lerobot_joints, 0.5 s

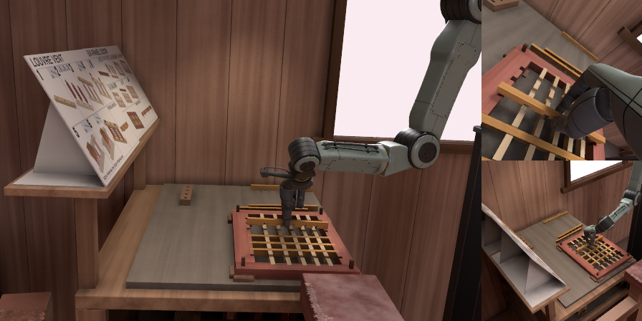R joints -15 10 86 -37 -108 104, 519 -12 81, 0 -3 -100, -11 -99 3, 0, tips 20 41 149, 22 68 151, 8 53 85, -13 49 76. Torso joints 772. Base. Camera 764 1267 592, -8 -96 -26, -100 7 5
{"j1.pos": -15.3, "j2.pos": 9.7, "j3.pos": 85.8, "j4.pos": -37.5, "j5.pos": -107.5, "j6.pos": 104.0, "grip.pos": 0, "thumb_x.pos": 19.6, "thumb_y.pos": 41.4, "thumb_z.pos": 149.3, "index_x.pos": 22.0, "index_y.pos": 68.1, "index_z.pos": 150.7, "middle_x.pos": 8.2, "middle_y.pos": 52.8, "middle_z.pos": 85.0, "ring_x.pos": -13.0, "ring_y.pos": 49.0, "ring_z.pos": 75.7, "t1.pos": 771.5, "forward.pos": 0.0, "left.pos": 0.0, "turn_left.pos": 0.0}

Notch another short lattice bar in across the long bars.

{"j1.pos": -14.3, "j2.pos": 11.0, "j3.pos": 83.8, "j4.pos": -36.1, "j5.pos": -108.3, "j6.pos": 103.7, "grip.pos": 0, "thumb_x.pos": 20.1, "thumb_y.pos": 44.8, "thumb_z.pos": 148.6, "index_x.pos": 22.6, "index_y.pos": 64.1, "index_z.pos": 149.6, "middle_x.pos": 8.2, "middle_y.pos": 52.8, "middle_z.pos": 84.9, "ring_x.pos": -13.0, "ring_y.pos": 49.1, "ring_z.pos": 76.4, "t1.pos": 771.5, "forward.pos": 0.1, "left.pos": 0.0, "turn_left.pos": 0.0}
